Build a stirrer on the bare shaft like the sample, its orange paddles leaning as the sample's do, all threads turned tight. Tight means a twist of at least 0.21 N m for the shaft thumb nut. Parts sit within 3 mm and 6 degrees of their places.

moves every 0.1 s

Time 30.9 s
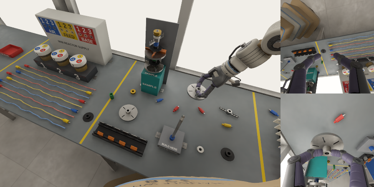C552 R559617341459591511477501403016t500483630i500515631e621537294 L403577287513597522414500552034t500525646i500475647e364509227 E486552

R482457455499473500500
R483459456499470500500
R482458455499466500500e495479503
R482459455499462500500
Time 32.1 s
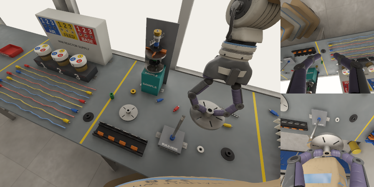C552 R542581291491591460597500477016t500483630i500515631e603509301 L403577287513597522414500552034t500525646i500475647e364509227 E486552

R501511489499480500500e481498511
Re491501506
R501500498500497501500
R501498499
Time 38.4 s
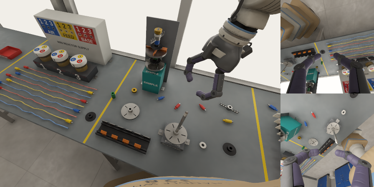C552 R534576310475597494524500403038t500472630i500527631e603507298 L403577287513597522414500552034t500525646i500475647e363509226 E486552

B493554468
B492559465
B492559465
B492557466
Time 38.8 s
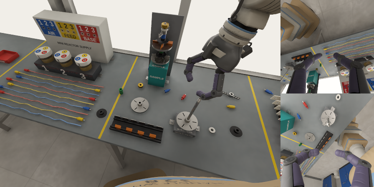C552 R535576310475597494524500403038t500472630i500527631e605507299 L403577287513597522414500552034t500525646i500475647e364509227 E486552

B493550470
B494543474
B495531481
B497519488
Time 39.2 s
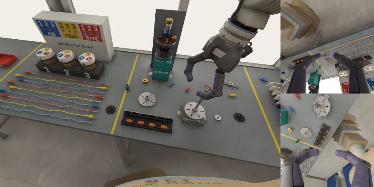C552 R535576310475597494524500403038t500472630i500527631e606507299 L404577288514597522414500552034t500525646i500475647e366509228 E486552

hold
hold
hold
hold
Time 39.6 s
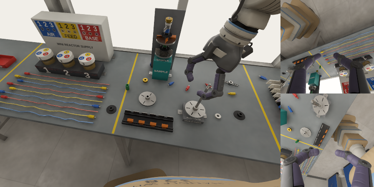C552 R535576310475597494524500403038t500472630i500527631e605507299 L404577287513597522415500552034t500525646i500475647e364509227 E486552

hold
hold
hold
hold
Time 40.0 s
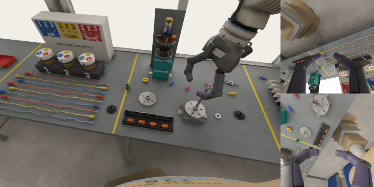C552 R535576310475597494524500403038t500472630i500527631e605507299 L403577287513597522415500552034t500525646i500475647e364509227 E486552

Rt500499501i500501501
Rt500492508i500509508
Rt500480515i500525516
Rt500466515i500538515
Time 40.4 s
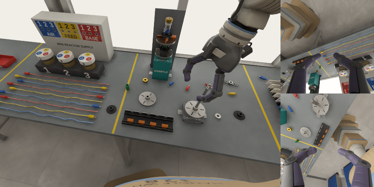C552 R535576310475597494524500403067t500459642i500543643e605507299 L403577287513597522414500552034t500525646i500475647e364509227 E486552

Rt500466509i500534509
Rt500475502i500522501
Rt500485499i500511499
hold
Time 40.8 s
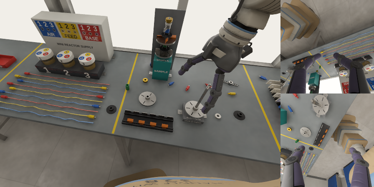C552 R535576310475597494524500403126t500429647i500571647e605507299 L403577287513597522414500552034t500525646i500475647e364509227 E486552

Rt500497499
R500504499500502500500t500509500i500490500
R499517499500508499500t500512500i500488500
R497532499501513498500t500511499i500489499
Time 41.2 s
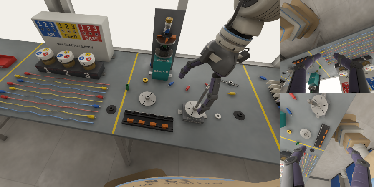C552 R534581310476597496517500401111t500435647i500563647e605508300 L403577287513597522414500552034t500525646i500475647e364509227 E486552

R496545500501515498500t500508499i500490499
R496552502500514498500t500506500i500489500
R496556503500513498500t500506500i500488500e484527521
R497555505501512498500t500506500i500488500e484528519
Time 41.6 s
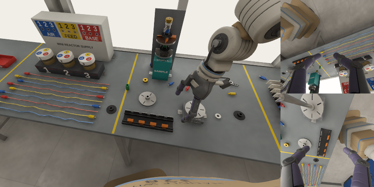C552 R532603312479598500498499400091t500443646i500551647e599518308 L403577287513597522414500552034t500525646i500475647e364509227 E486552

R499555508501512499500t500507500i500488500e486531516
R501551511501510499500t500507500i500488500
R503541514501508499500t500508500i500488500
R504530513501506499500t500508500i500488500
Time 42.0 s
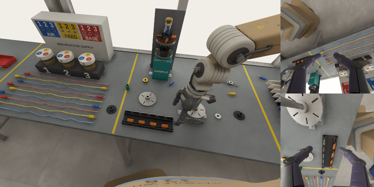C552 R533622316481598502485500401071t500451646i500539647e595530313 L403577287513597522414500552034t500525646i500475647e364509227 E486552

R503514508t500508500i500488500
Rt500508500i500488500
Rt500510500i500488500
Rt500512500i500488500
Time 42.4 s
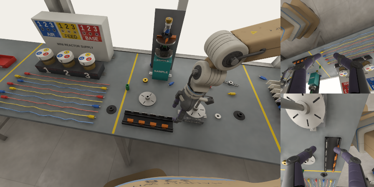C552 R533625318481598504482500402044t500463646i500524647e594533314 L403577287513597522415500552034t500525646i500475647e364509227 E486552

Rt500512500i500495500
Rt500512500i500494500
Rt500513500i500496500
R498505501t500507500i500498500
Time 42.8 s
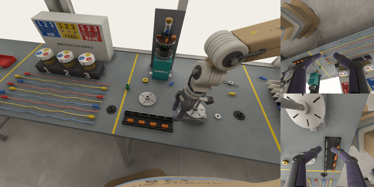C552 R533626318481598504482501402022t500478646i500517647e594533314 L403577287513597522414500552034t500525646i500475647e364509227 E486552

R494516503t500508497i500486495
R494523503t500504500i500499500
R497521501500500500500t500508498i500489496
R500514499t500501501i500505502
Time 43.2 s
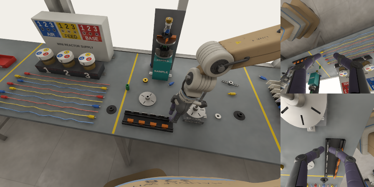C552 R531634319482598503482500402007t500486645i500510645e591538315 L403577287513597522414500552034t500525646i500475647e364509227 E486552

R501506499
hold
hold
hold
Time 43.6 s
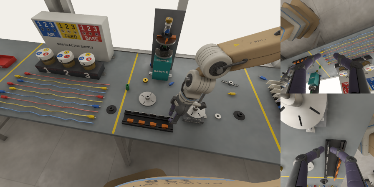C552 R531635320481598504482500402014t500484646i500515646e591539315 L403577287513597522414500552034t500525646i500475647e364509227 E486552

hold
hold
hold
hold
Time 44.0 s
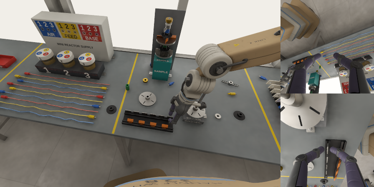C552 R531635320481598504482500402014t500484646i500515646e591539315 L403577287513597522414500552034t500525646i500475647e364509227 E486552

Rt500504500i500495500
hold
Rt500504500i500495500
Rt500504500i500495500
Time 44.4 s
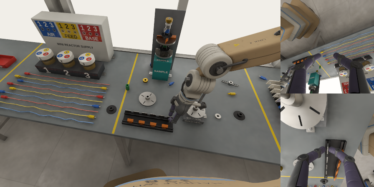C552 R531635320481598504482500402006t500488646i500510647e591539315 L403577287513597522415500552034t500525646i500475647e364509227 E486552

Rt500504500i500495500
Rt500504500i500495500
Rt500504500i500495500
Rt500501499i500496498
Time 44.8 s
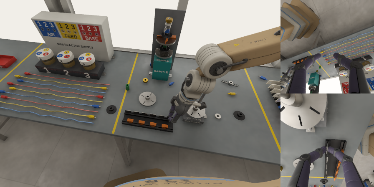C552 R531635320481598504482500402000t500491646i500508648e591539315 L403577287513597522414500552034t500525646i500475647e364509227 E486552

Rt500504498i500492496
Ri500491495
R501495499t500506498i500491496
R501486499
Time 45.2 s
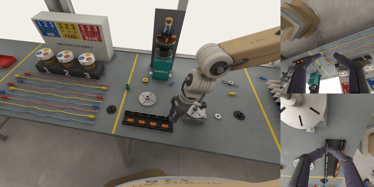C552 R531634319481598503482500402000t500491646i500506646e591539315 L403577287513597522414500552034t500525646i500475647e364509227 E486552

R504480497
R512481491
R522484483
R535484476e536490481
